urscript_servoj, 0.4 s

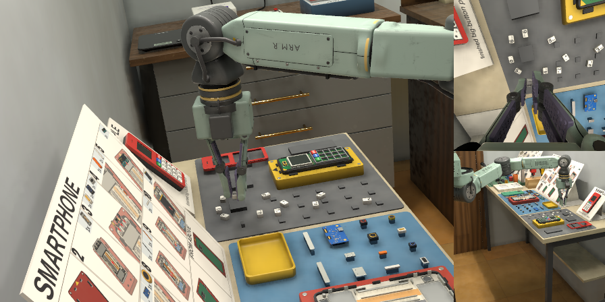R joints -46 99 87 79 82 95 65, 817 67 827, 1 0 -100, -99 14 -1, 9. Torso joints 558. Base. Camera 801 934 1259, 2 -92 -39, -99 4 -14
servoj([-0.8097, 1.7313, 1.5134, 1.3749, 1.4292, 1.6532, 1.1355])
rq_move(235)
set_torso([0.558])
set_base([0.000, 0.000, 0.0000])

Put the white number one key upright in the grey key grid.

servoj([-0.9033, 1.7533, 1.4777, 1.7505, 1.3768, 1.6251, 0.7406])
rq_move(237)
